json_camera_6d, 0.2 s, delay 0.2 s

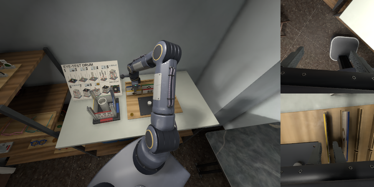R -44 -36 878, 0 62 79, -14 -78 61, 26. L -548 234 359, 0 62 79, 74 -53 41, 110. Base. Head -42 52. Camera 1601, 0 -62 -79
{"right": {"position": [-0.044, -0.036, 0.878], "rotation": [-0.990, 0.110, -0.092, -0.143, -0.779, 0.610], "gripper": 0.026}, "left": {"position": [-0.548, 0.234, 0.359], "rotation": [-0.672, -0.583, 0.457, 0.741, -0.529, 0.413], "gripper": 0.110}, "base": [0.000, 0.000, 0.000], "head": [-0.737, 0.907]}

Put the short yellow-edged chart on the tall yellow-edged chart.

{"right": {"position": [-0.043, -0.026, 0.890], "rotation": [-0.990, 0.110, -0.092, -0.143, -0.780, 0.609], "gripper": 0.000}, "left": {"position": [-0.548, 0.234, 0.359], "rotation": [-0.672, -0.584, 0.456, 0.741, -0.530, 0.413], "gripper": 0.110}, "base": [0.000, 0.000, 0.000], "head": [-0.736, 0.907]}
